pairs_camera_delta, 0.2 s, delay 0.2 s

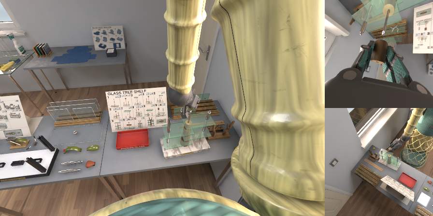R 148 -31 733, 38 8 92, -84 -38 38, 32. Base. Head -23 45. Camera 894, 0 -71 -70

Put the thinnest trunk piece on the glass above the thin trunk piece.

position x=+1 y=+17 z=+18 rotation rx=+0.0 ry=-0.6 rz=-0.1 grip=-10 | base forward=+0 left=+0 turn_left=+0.0 | head pan=+0.1 tilt=+0.0
